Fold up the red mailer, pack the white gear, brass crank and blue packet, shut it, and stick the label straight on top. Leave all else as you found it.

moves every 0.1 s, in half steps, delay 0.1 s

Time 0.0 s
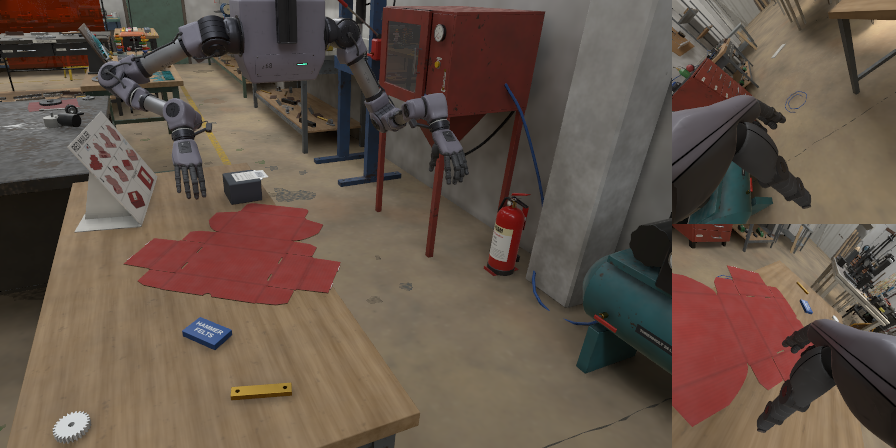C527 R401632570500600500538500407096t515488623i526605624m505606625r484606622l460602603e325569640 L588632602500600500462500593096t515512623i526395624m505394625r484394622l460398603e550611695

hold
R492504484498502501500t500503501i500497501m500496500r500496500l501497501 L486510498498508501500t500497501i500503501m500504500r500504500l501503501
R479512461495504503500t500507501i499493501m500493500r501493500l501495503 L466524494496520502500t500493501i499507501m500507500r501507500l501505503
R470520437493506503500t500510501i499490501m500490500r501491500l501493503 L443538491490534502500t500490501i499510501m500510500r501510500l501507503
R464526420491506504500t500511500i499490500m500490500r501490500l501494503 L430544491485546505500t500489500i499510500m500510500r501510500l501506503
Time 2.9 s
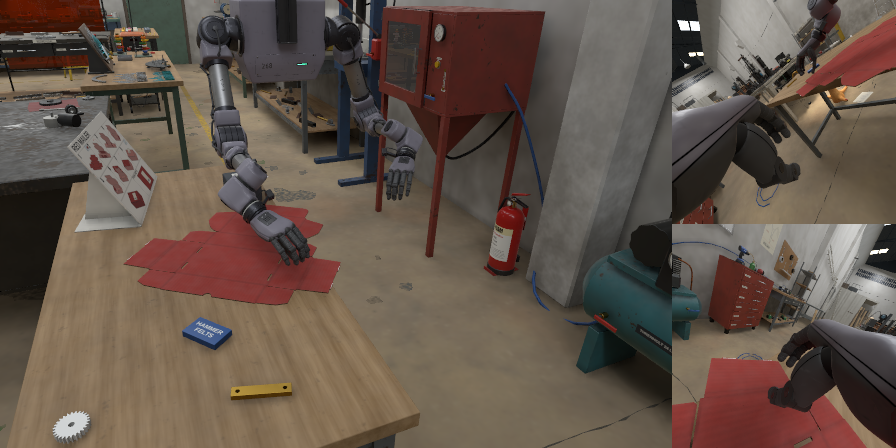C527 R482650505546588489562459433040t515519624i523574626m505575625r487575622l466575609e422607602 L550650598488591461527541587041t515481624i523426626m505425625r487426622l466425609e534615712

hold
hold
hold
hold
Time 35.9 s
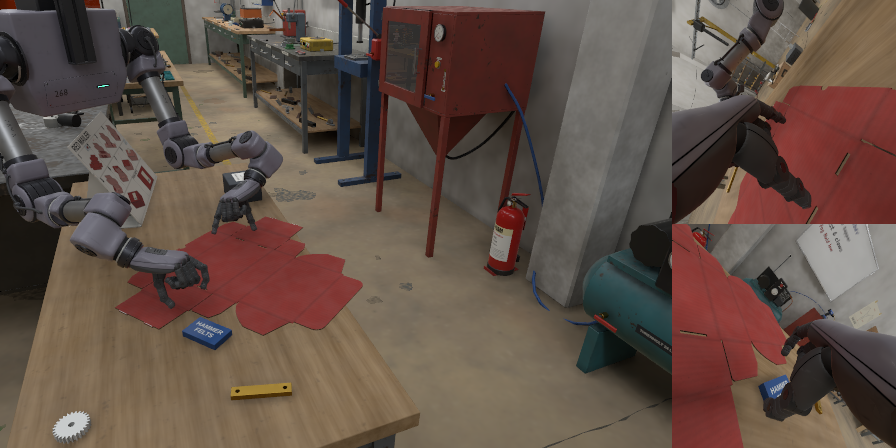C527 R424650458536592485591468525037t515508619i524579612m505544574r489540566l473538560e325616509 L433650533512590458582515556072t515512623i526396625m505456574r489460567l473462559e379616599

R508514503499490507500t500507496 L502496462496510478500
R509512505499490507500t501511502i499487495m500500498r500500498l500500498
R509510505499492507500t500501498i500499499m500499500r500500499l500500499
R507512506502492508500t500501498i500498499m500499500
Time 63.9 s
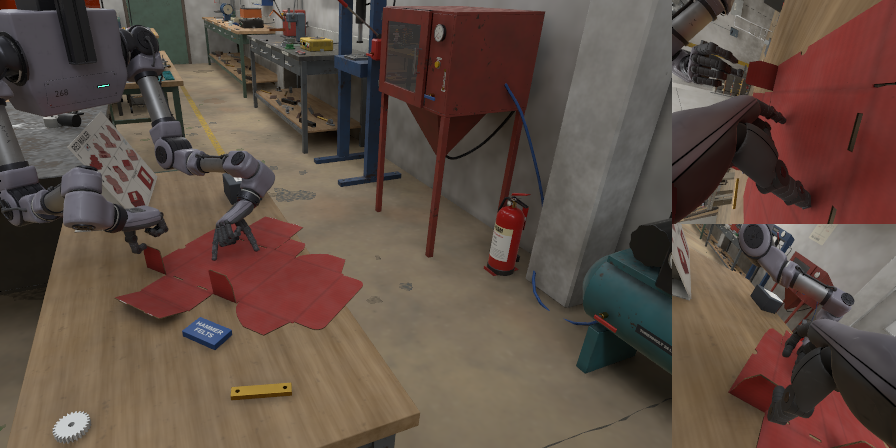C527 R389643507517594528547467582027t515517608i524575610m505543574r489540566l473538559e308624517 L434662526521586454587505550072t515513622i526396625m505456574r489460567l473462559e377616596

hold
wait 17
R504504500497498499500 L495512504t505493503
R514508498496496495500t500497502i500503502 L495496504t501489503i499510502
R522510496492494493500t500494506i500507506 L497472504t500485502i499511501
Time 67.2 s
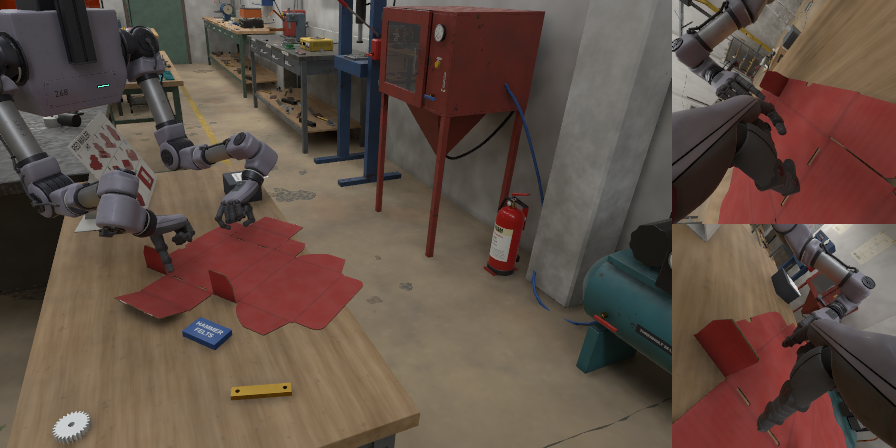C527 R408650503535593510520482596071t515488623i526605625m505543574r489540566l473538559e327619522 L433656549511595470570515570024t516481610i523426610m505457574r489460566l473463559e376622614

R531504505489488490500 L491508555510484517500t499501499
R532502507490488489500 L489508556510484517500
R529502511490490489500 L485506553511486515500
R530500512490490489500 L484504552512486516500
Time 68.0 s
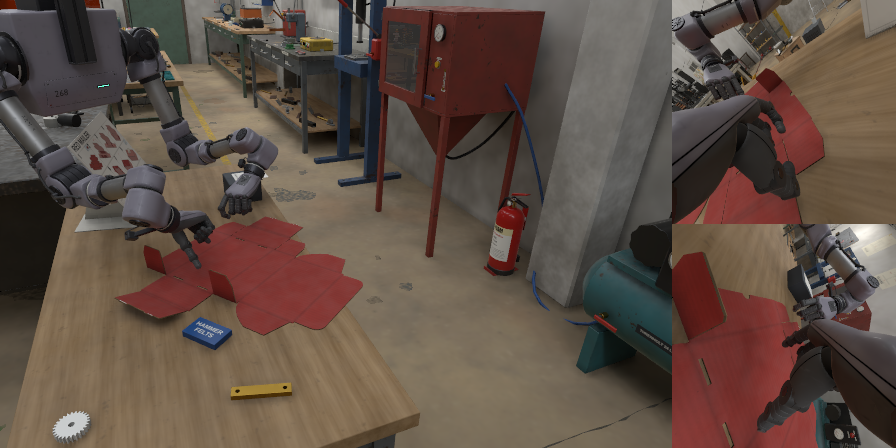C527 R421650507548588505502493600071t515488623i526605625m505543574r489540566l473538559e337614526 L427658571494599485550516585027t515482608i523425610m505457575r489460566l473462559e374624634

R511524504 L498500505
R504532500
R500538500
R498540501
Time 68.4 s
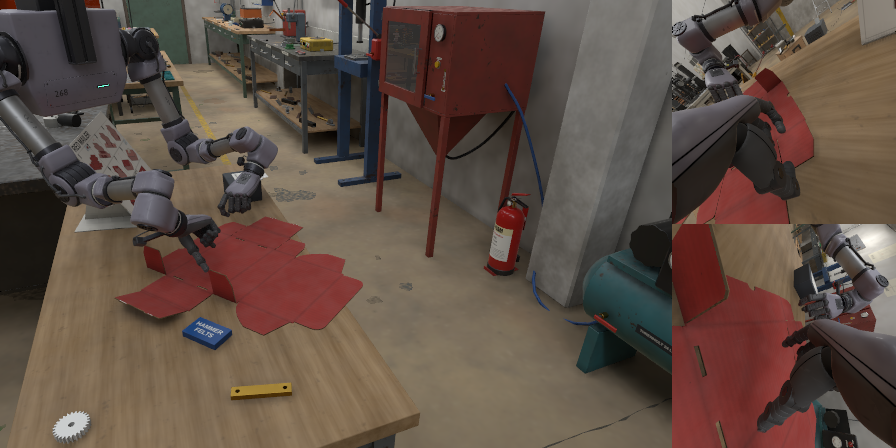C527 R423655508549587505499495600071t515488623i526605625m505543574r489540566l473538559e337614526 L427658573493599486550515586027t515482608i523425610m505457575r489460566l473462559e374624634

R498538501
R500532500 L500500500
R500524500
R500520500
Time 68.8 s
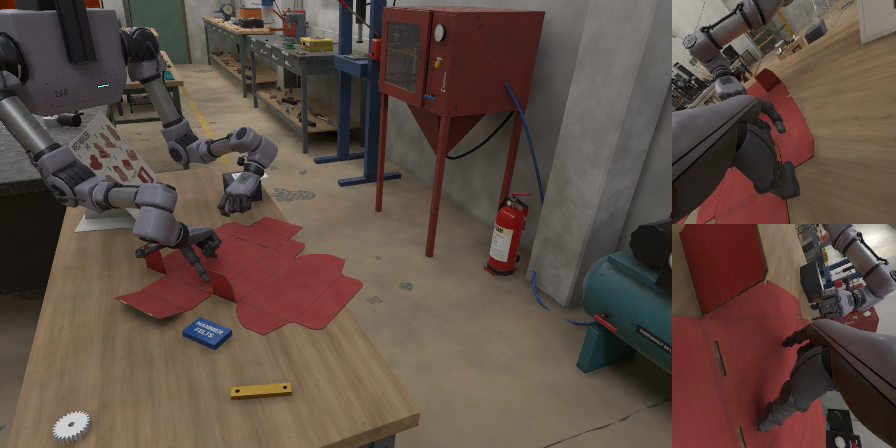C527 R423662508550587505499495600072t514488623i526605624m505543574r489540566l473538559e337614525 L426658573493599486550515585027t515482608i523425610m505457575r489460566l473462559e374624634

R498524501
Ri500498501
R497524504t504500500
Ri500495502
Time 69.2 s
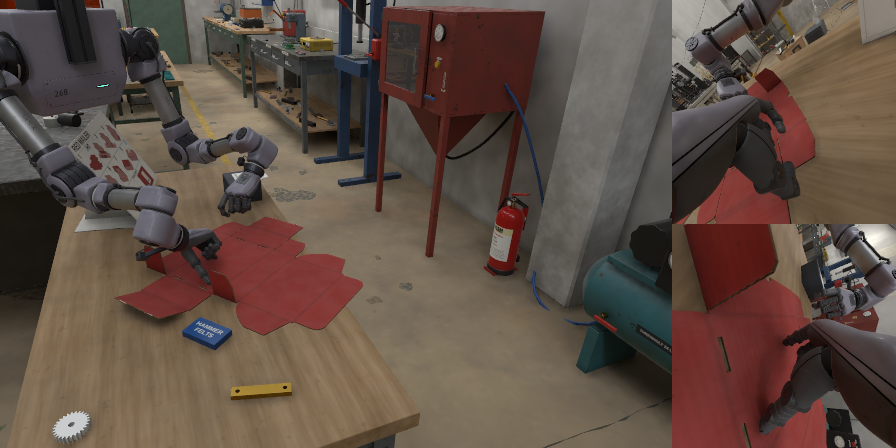C527 R423663507550586505499494600073t512487622i526608624m505543574r489540566l473538559e337613525 L427658572493599486550515585027t515482608i523425610m505457575r489460566l473462559e374624634

Rt506501501
Ri499495502
Rt507502501i499494502
L497500504
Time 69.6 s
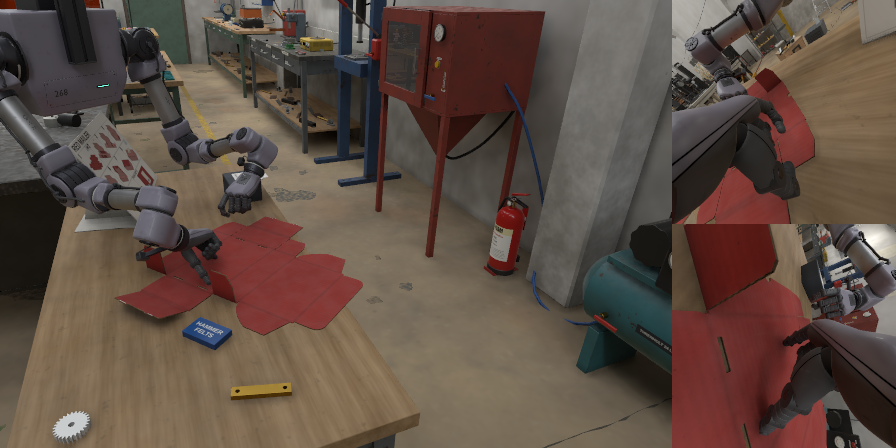C527 R423663507550586505499494600074t512487622i526607624m505543574r489540566l473538559e337613525 L427658572493599486550515585027t515482608i523425610m505457575r489460566l473462559e374624634

Rt508502501i499493502 L498500505
Rt508503502 L498500505
Rt509503502i499492503
Ri499491503
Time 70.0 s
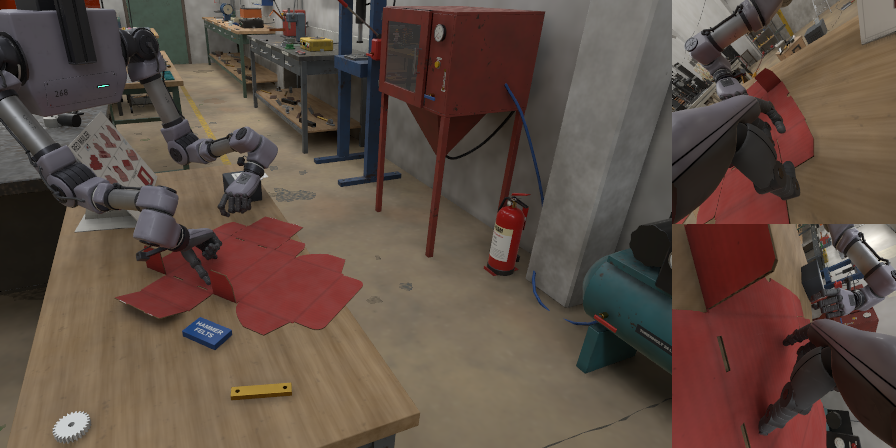C527 R423663507550586506499494600074t513487622i526608623m505543574r489540566l473538559e337613525 L426658573493599486550515585027t515482608i523425610m505457575r489460566l473462559e374624635

Rt510504501
Ri499490503 L498504501
Rt510504502 L498510501
R495524504t510505502i499489503 L496518497
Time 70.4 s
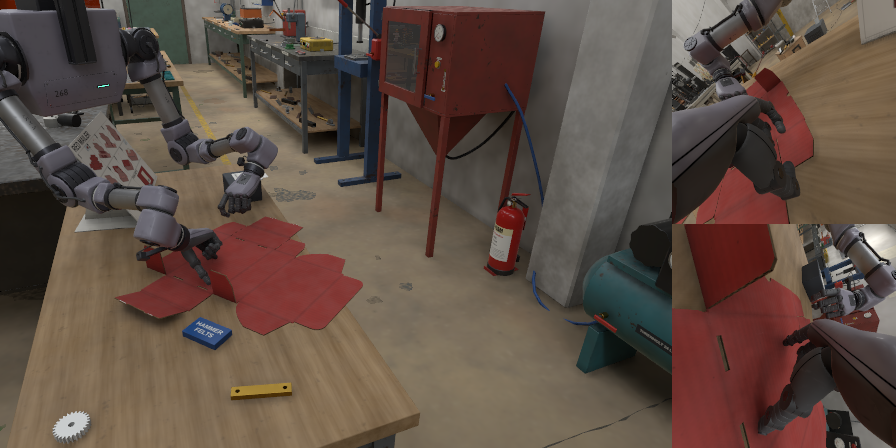C527 R423663507550586505498495600074t513486622i526608624m505543574r489540566l473538559e337613525 L427659573493599486550515585027t515482608i523425610m505457575r489460566l473462559e374624634

Rt510505502i499488504 L495524498
Rt511506502 L494528496
Ri499488504 L495530498
Rt511507502i499488504 L493524494
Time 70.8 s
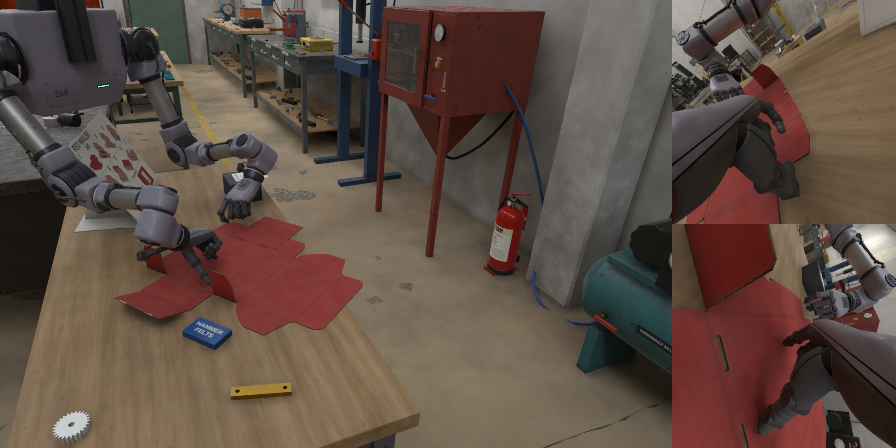C527 R424663507550586505498495600074t514486622i526606624m505543574r489540566l473538559e337613525 L426664572493599486550515585027t515482608i523425610m505457575r489460566l473462559e373625632

Ri499488504 L492514493
Rt511508502 L490504489
Rt511508502i499487504 L490500489
Rt511507502 L490500489
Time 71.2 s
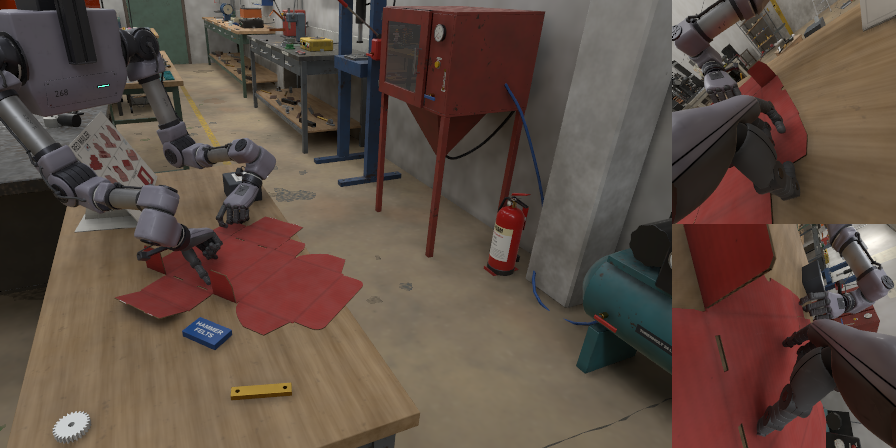C527 R424663508550586505498495600074t514485622i526606624m505543574r489540566l473538559e337613525 L425666570493599487550515586028t515484609i523425610m505457575r489460566l473462559e371625630

L491500491t500499500
L491496491t500498499
Rt511506501 L492492493499500503500t500497499
Rt510506501 L492486493t500495498
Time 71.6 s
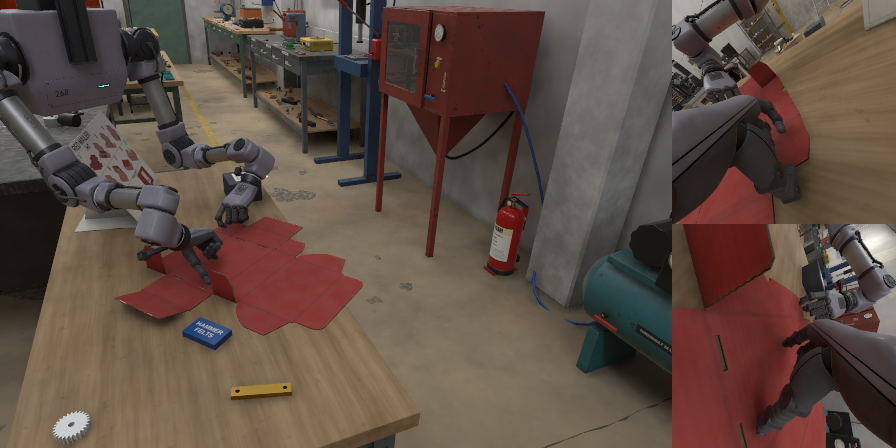C527 R424662508550586505498495600074t515485622i526605624m505543574r489540566l473538559e337613525 L424665569493599487549515586031t515486610i523425610m505457575r489460566l473462559e371625629

Ri498487503 L492484493
Ri499487504 L491482491496500502500t500494498
L490478489493500503500t500493498
Ri499485504 L488476488491500504500t500492497
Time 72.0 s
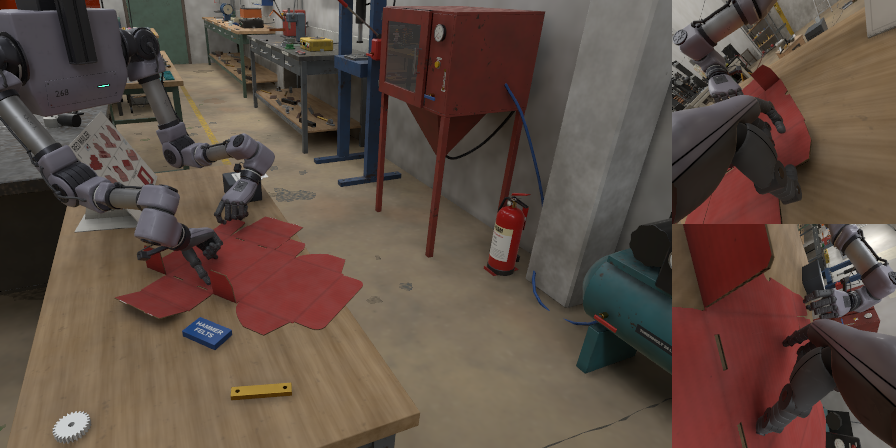C527 R424662507550586505498495600074t515485622i526606624m505543574r489540566l473538559e337613525 L424661569492599485549516586031t516486609i523425610m505457575r489460566l473462559e371625630

L487476486490500507500t500491497
L486476484490500507500
L487478482490500507500t500492498
L490484489490500507500
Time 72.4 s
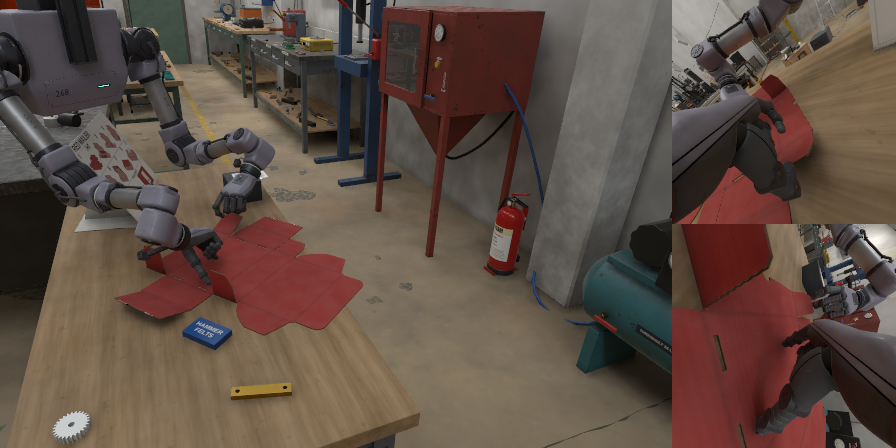C527 R424662507550586505498495600074t515485621i526605624m505543574r489540566l473538559e337613525 L423655567489597480548523585027t516483607i523425610m505457575r489460566l473462559e372625632

L498490505490502507500
Rt509506502 L504502518489502505500
Ri499485504 L509516524491500504500t500499501
L508528523t500504502
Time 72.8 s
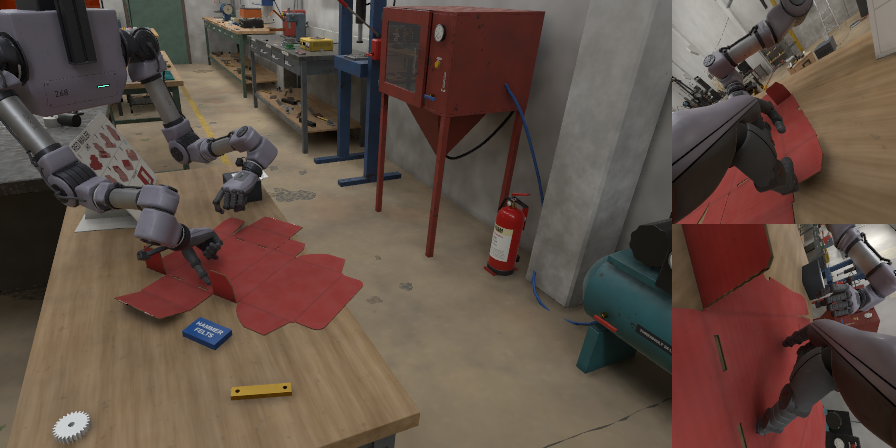C527 R424662507550586505498495600074t515485621i526605625m505543574r489540566l473538559e337613525 L424655569486595474548530583022t516477607i523425610m505457575r489460566l473462559e375624638

L506534517497500504500t500505502
Rt509507502 L503536512496500502500t500504501
L499536507498500501500
L492528497
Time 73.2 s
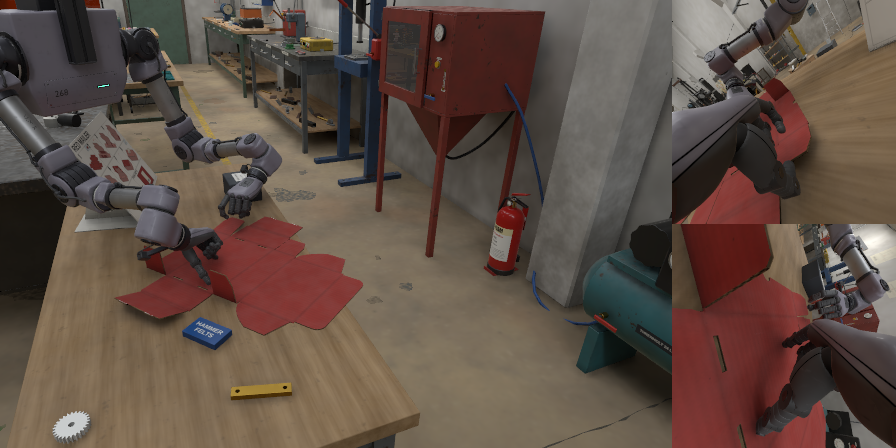C527 R424662508550586505498495600074t515485622i526604625m505543574r489540566l473538559e337613525 L426662571484595472547532582027t516482609i523425610m505457575r489460566l473462559e376623640

Rt508506501 L487514482
L483500473
L480490472498500501500
L481476474
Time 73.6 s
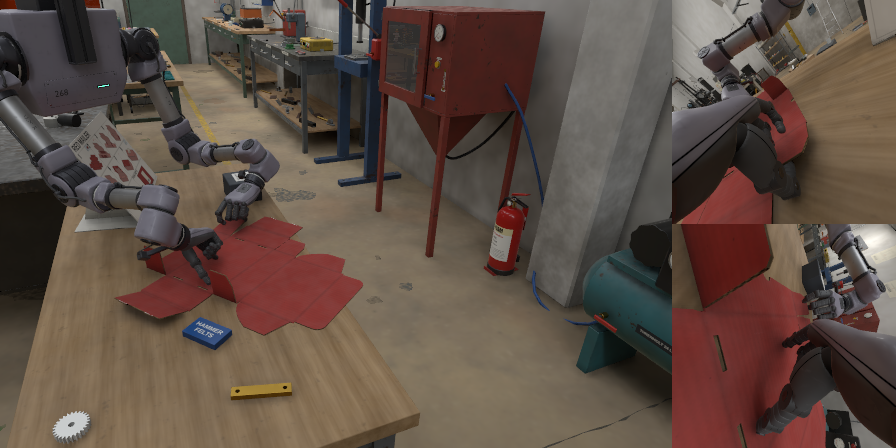C527 R424662507550586505499495600073t515485621i526605625m505543574r489540566l473538559e337613525 L423663566484594471547533582027t516483609i523425610m505457575r489460566l473462559e373625635

L482464475498500501500
Rt508506502 L481456474498500501500
L478460468497500504500
L475468461t500500499
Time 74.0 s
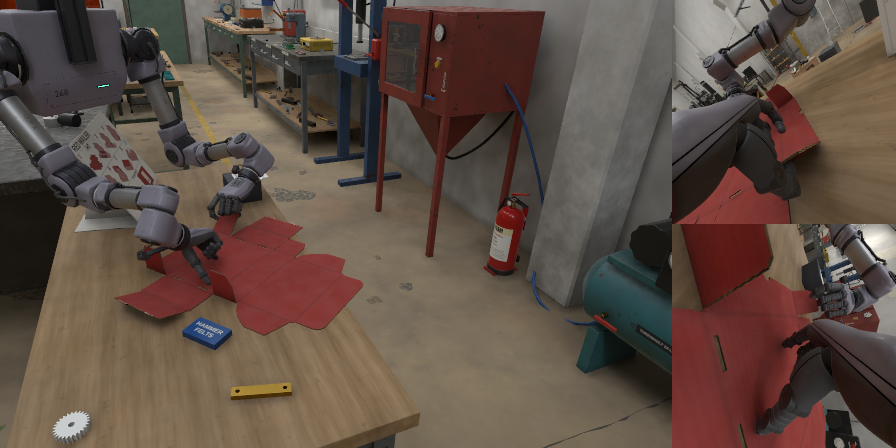C527 R424662508550586505498495600074t515485621i526604625m505543574r489540566l473538559e337613525 L419655560483594470547534582027t516483609i523425610m505457575r489460566l473462559e371625630

L472478456496500502500
Ri499488503 L469490453
L469506453496500502500
L472520456
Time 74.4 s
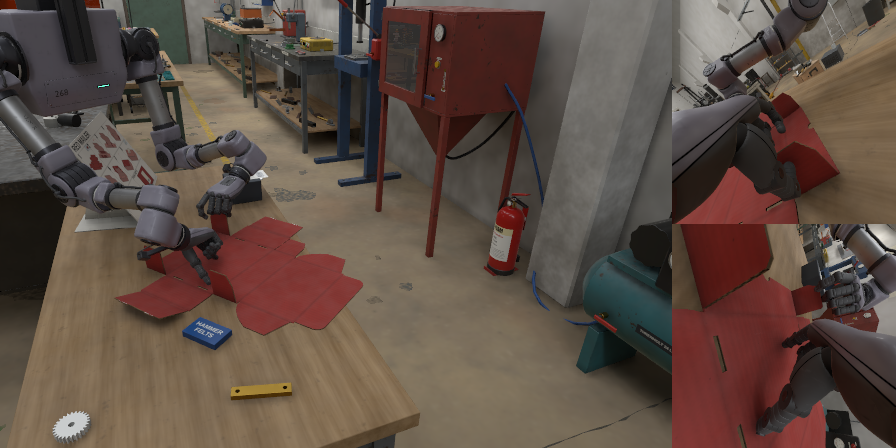C527 R424662507550586505499495600073t515485622i526604625m505543574r489540566l473538559e337613525 L414652550482593468546537581028t516483608i523425610m505457575r489460566l473462559e366626620

L476534463499500503500t499499500
L480540472498500501500
L484542481498500501500
L489534490498500501500
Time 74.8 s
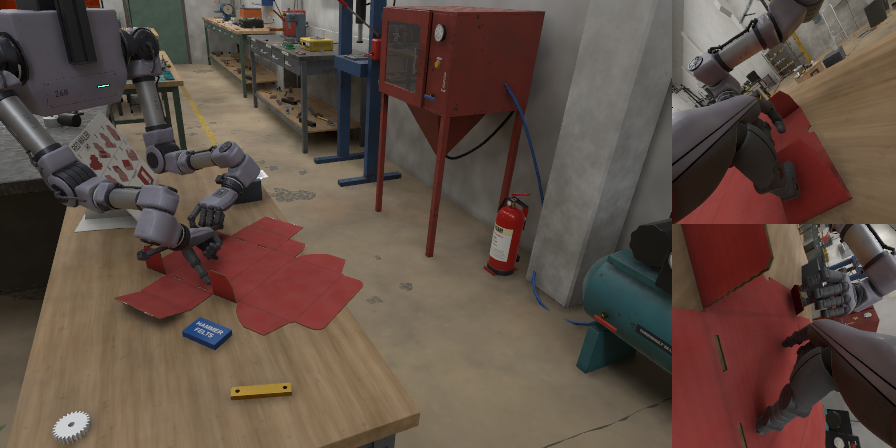C527 R424662507550586505499495600073t515486622i526605625m505543574r489540566l473538559e337613525 L410659543481592467546538580027t515483608i523425610m505457575r489460566l473462559e362626614

L494518496
L497498504502500499500
Rt507505501 L501480511504500498500t501500501
L507464519507500497500
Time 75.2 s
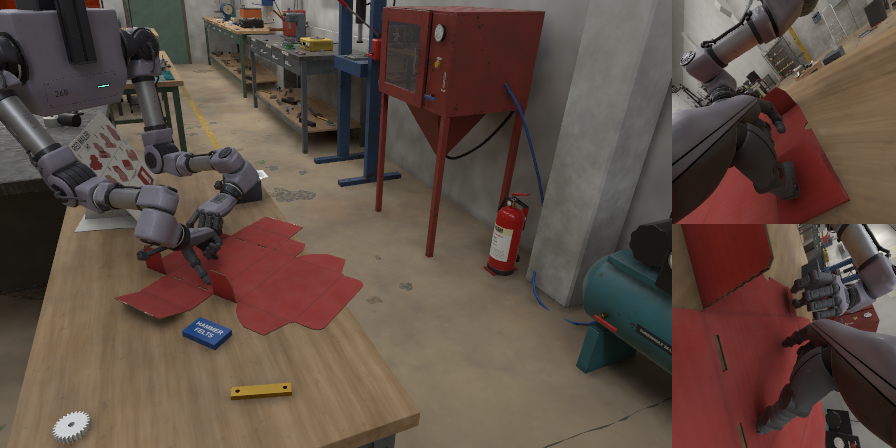C527 R424662507550586505499495600073t515486622i526605625m505543574r489540566l473538559e337613525 L410660543482593467546538580027t515482608i523425610m505457575r489460566l473462559e361625614

Rt507505501 L513450532509500496500
L519444540507500497500
L522448547
L523456549
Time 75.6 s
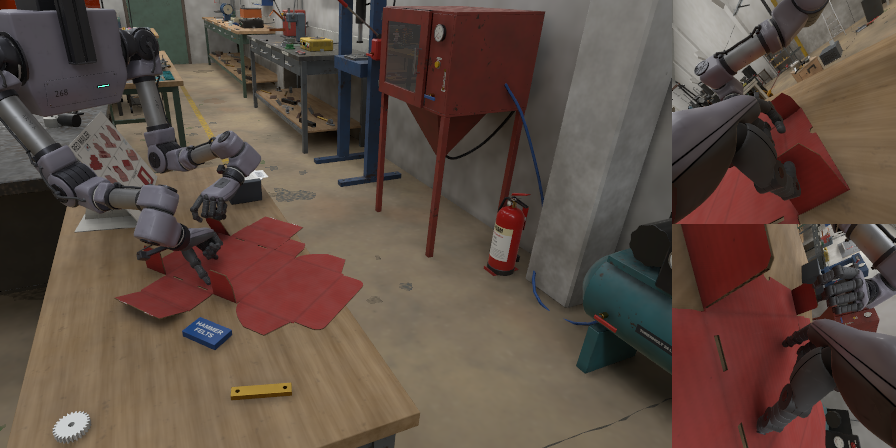C527 R424662507550586505499495600073t515486622i526605624m505543574r489540566l473538559e337613525 L414649551484595472547533582027t516483609i523425610m505457575r489460566l473462559e365626618

L521464545
L514476533
L505490515
L498498505
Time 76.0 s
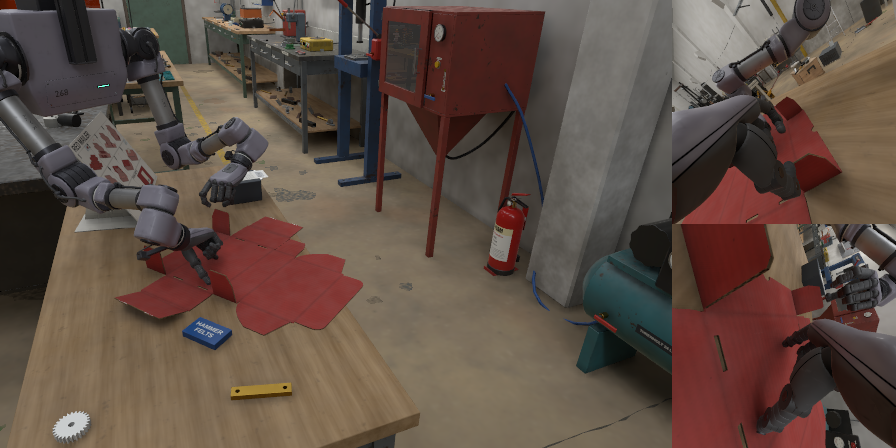C527 R424662507550586505499495600073t515486622i526605625m505543574r489540566l473538559e337613525 L417643557484595472547533582027t516483609i523425610m505457575r489460566l473462559e371625626

hold
hold
Ri499486503
hold
L496504502
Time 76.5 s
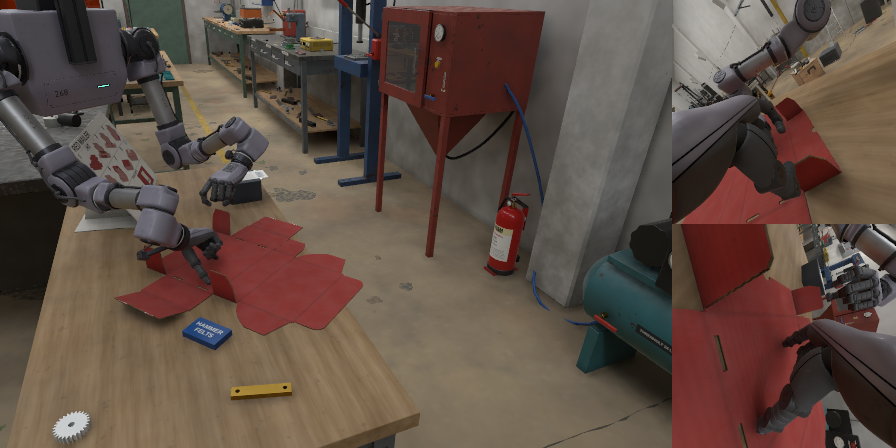C527 R424662507550586505499495600073t515486622i526605624m505543574r489540566l473538559e337613525 L417643557484594471547533582027t516483609i523425610m505457575r489460566l473462559e371625626

hold
Ri498485504
L497502504
hold
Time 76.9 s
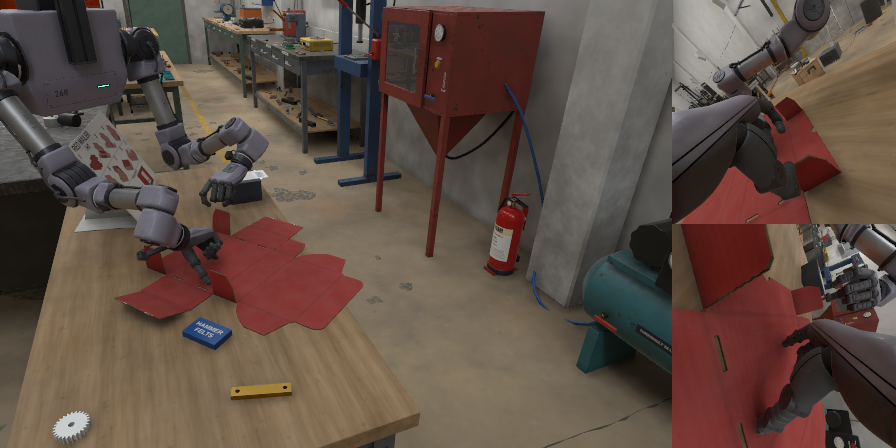C527 R424662507550586505499495600073t515486622i526605624m505543574r489540566l473538559e337613525 L417643557484594471547533582027t516483609i523425610m505457575r489460566l473462559e371625626

hold
hold
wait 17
L525504501501498502500
Ri499485504 L556508502502494504500
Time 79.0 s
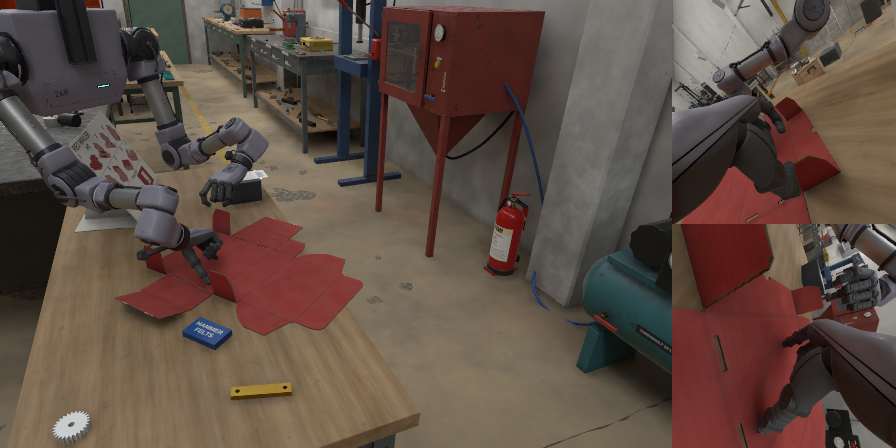C527 R424662507550586505499495600073t515486622i526605625m505543574r489540566l473538559e337613525 L419644557484594471546533582027t516483609i523425610m505457575r489460566l473462559e372625626

L582514510504490505500
L588520518506486504500
L587526530511486504500
L587532543515486504500
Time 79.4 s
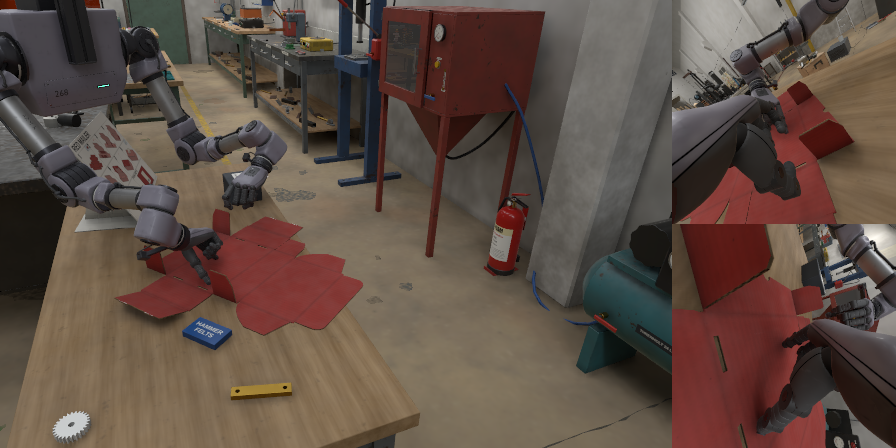C527 R424662507550586505499495600073t515486622i526604625m505543574r489540566l473538559e337613525 L437648560483595474538530587027t516483609i523425610m505457575r489460566l473462559e386620628

L582536557518486505500
L577540565520486504500
L571538571520488504500
L564536570518488505500
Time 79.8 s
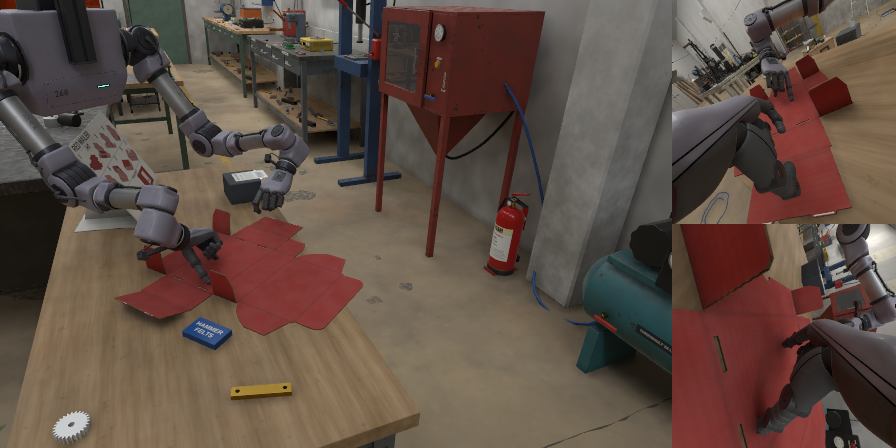C527 R424662507550586505499495600073t515486622i526604625m505543574r489540566l473538559e337613525 L454655572481597485529520594027t516483609i523425610m505457575r489460566l473462559e398613630

L538536544511492504500
L509540514505496502500
Ri499487503 L491542495
Rt508506502 L492536493
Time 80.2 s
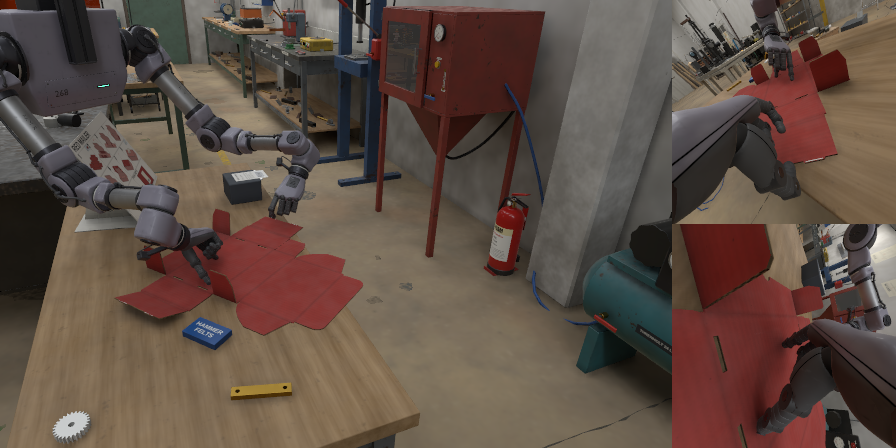C527 R424662507550586505499495600073t515486622i526603625m505543574r489540566l473538559e337613525 L458663577479597489525516596027t516483609i523425610m505457575r489460566l473462559e402610629

L492524493
L490510489
Rt508507502i499490502 L488504488
Ri499492502 L489502485
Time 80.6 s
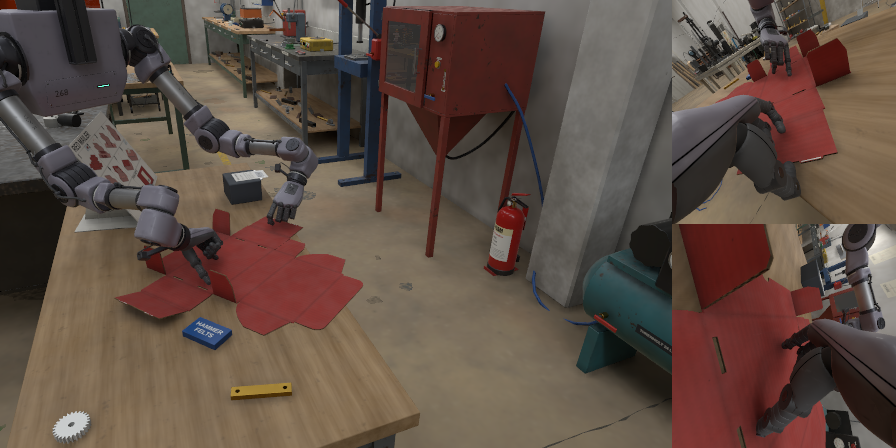C527 R424662508550586506499494600073t515484621i526602626m505543574r489540566l473538559e337613525 L457666575479597490525515596028t515483609i523425610m505457575r489460566l473462559e401611626

Ri499493502 L490502489t500499500
Ri499494501 L491500491
Ri499495501 L489496492t500497499
Ri500495501 L489490492t501496499
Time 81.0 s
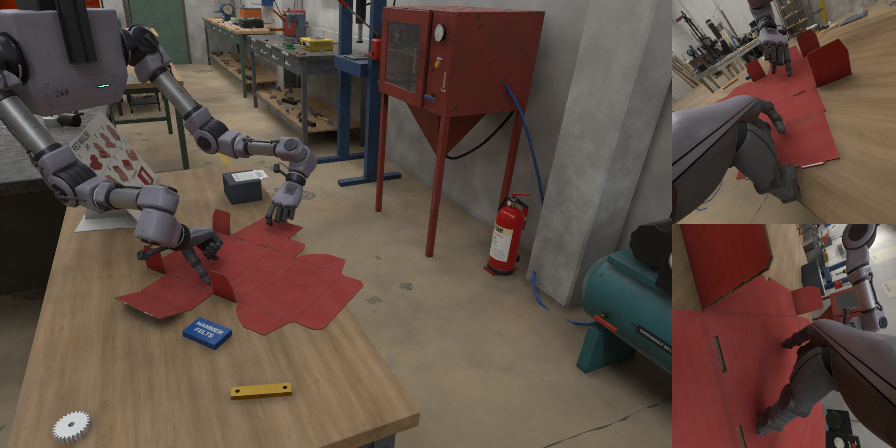C527 R424662508550586505499495600072t515485622i526603625m505543574r489540566l473538559e337613525 L457665575480597490525515596030t514486610i523425610m505457575r489460566l473462559e400611626

Ri500496500 L492486493t501495498
Ri500497500 L491482491t502494498
Ri500498500 L490480489495500503500t502493497
Ri500498500 L490476487491500504500
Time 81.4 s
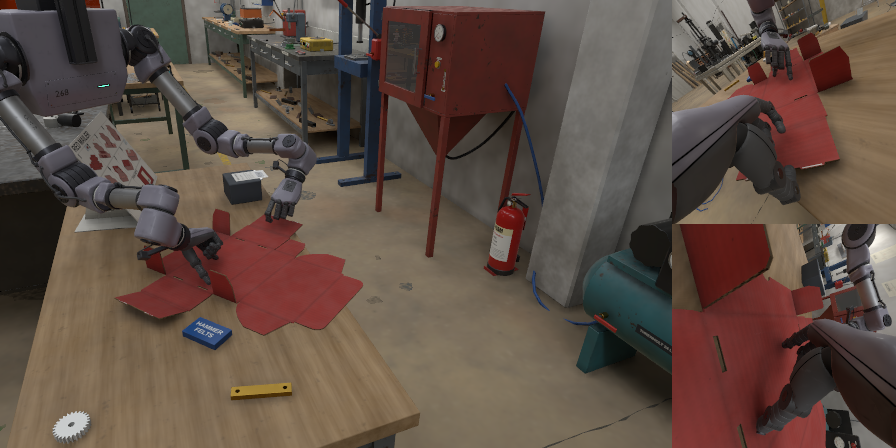C527 R424662507550586505499495600072t515486622i526603625m505543574r489540566l473538559e337613525 L457661574480597489525516596031t514486609i523425610m505457575r489460566l473462559e400612627

Ri500499500 L488476484490500507500t502492497
L484478481492500506500t502493497
Ri500500499 L483480477491500504500t502493498
Ri500501499 L482482475491500504500t501493498
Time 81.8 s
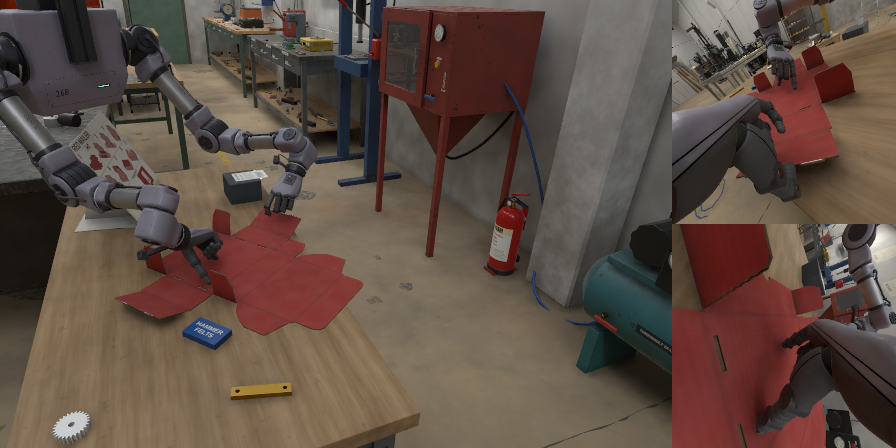C527 R424662507550586505499495600072t515486622i526604625m505543574r489540566l473538559e337613525 L456656573477596485525521595028t516483608i523425610m505457575r489460566l473462559e400611629

Ri500502499 L482482475492500506500
Ri500502499 L481484478494500505500
Ri500503499 L489488492491498504500t500494499
Ri500503499 L500494509491498504500
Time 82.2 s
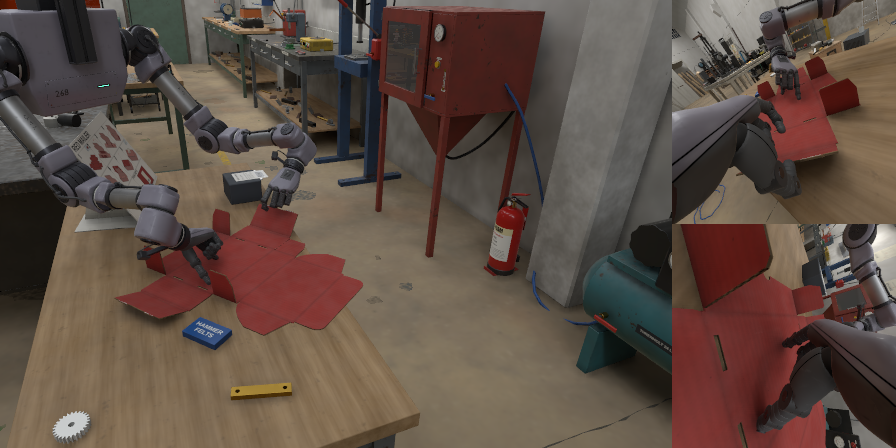C527 R424662507550586504499496600072t515488623i526605624m505543574r489540566l473538559e337613525 L454651570475595481524525594025t517480607i523425610m505457575r489460566l473462559e400611629

Ri500502499 L507506523492500506500t499497501
Ri500501499 L511518528t499504502
L510530526495500504500t499505502
L508532523495500503500
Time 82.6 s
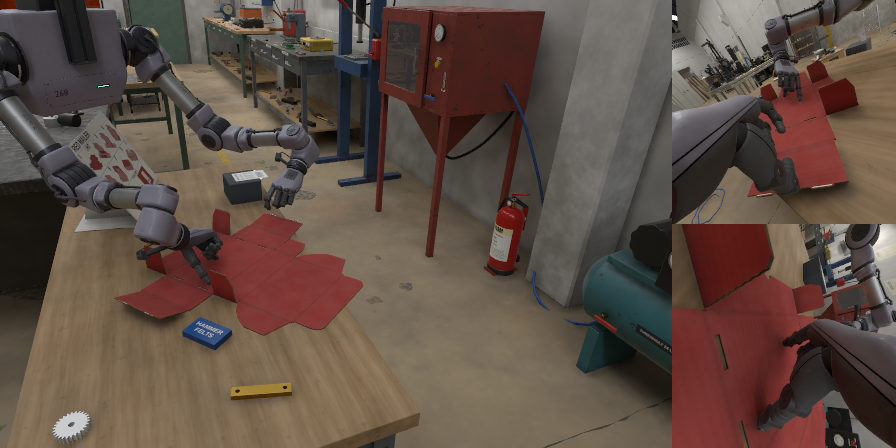C527 R424662507551586503500496600071t515488623i526607624m505543574r489540566l473538559e337614525 L457654574472593477523530592025t516480608i523425610m505457575r489460566l473462559e403609632

Ri500501499 L505534520t500502500
Ri500501499 L501536513
L499536507t500501500
L496534502
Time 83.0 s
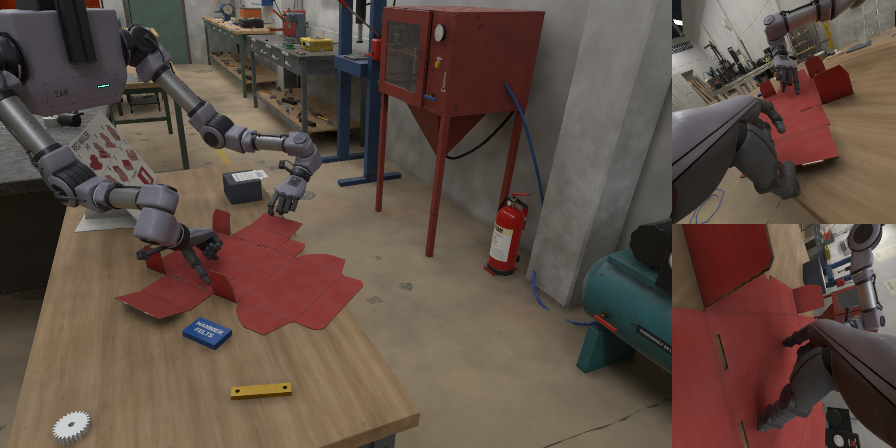C527 R424662507551586503500496600071t515488623i526607624m505543574r489540566l473538559e337614525 L458661576471592475523532592027t516482608i523425610m505457575r489460566l473462559e405608631

Ri500502499 L491522491
L484508479
L482496475
L483486477
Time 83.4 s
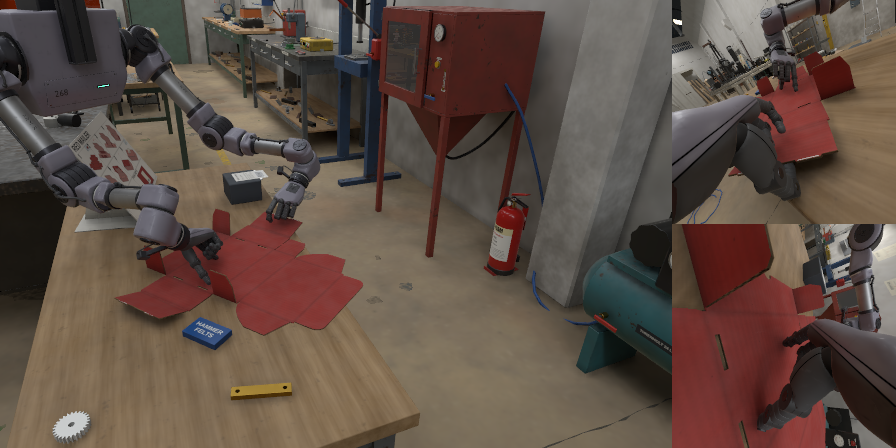C527 R424662507551586503500496600071t515488623i526607624m505543574r489540566l473538559e337614526 L456663572471593475523532592027t515483609i523425610m505457575r489460566l473462559e403609628

L484470481
L487460486
L487452486
L488448484
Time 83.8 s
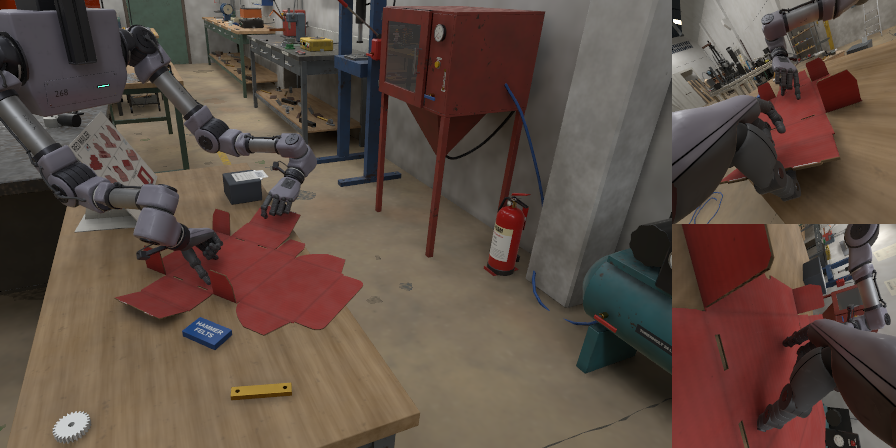C527 R424662507551586503500496600071t515488623i526607624m505543574r489540566l473538559e337614525 L453656568472593475523532592028t515483609i523425610m505457575r489460566l473462559e400611629

Ri500503498 L484450479
L482454475
L481460474t500499499
L483466477
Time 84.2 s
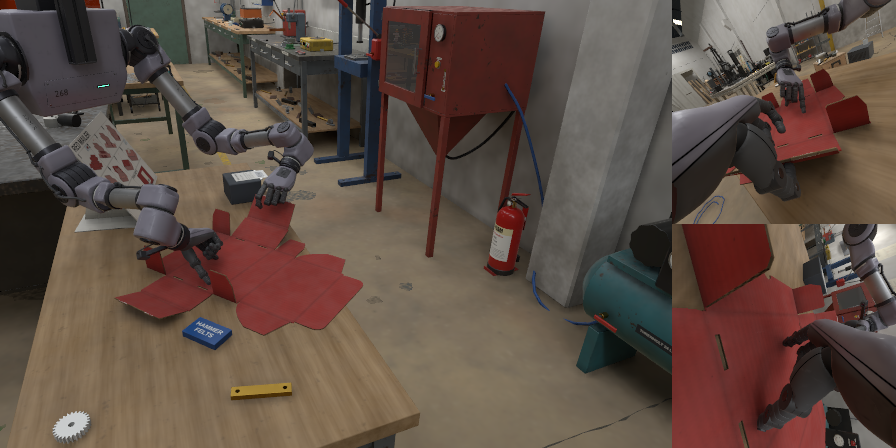C527 R424662507551586503500496600071t515488623i526607624m505543574r489540566l473538559e337614525 L450646563472593475523532592028t515483609i523425610m505457575r489460566l473462559e398613628

L495480498
L509496524t500499500
L521506545
L526506556t500498500
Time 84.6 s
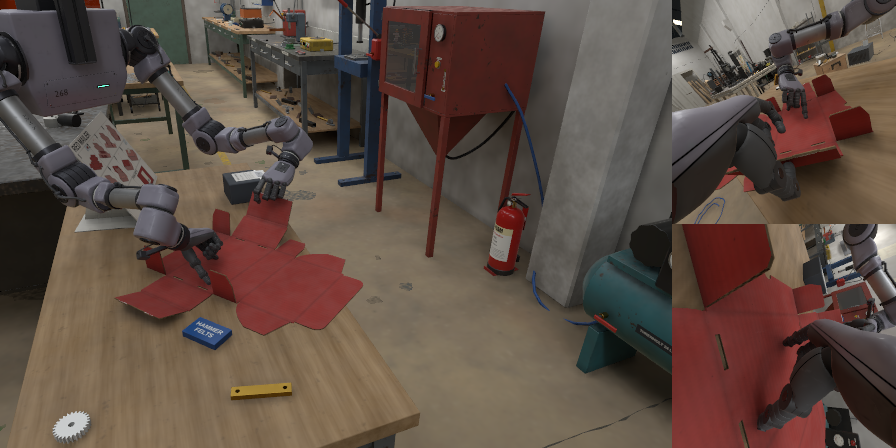C527 R424662507551586503500497600071t515489623i526607624m505543574r489540566l473538559e337614526 L452643565471593475523532592027t515483608i523425610m505457575r489460566l473462559e400612630

L526500554
L522496547
L512498530t500501500
L502500514
